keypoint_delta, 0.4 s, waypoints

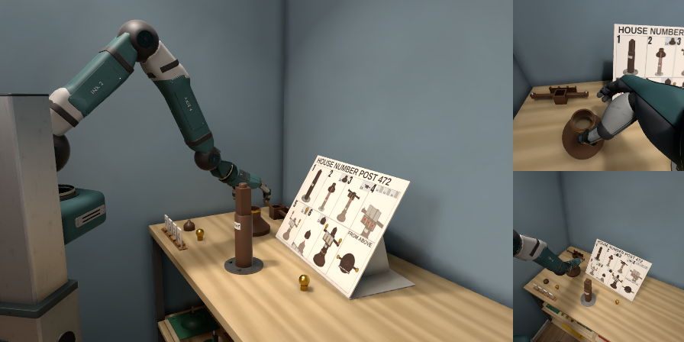R -21 327 1228, 3 79 62, 100 -1 -4, 82, tips 15 -1 124, 21 96 126, 4 96 125. Base. Camera 1278, 0 19 98, 100 0 0

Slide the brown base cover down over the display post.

R501529508507497504498497501m500500500 B500500500
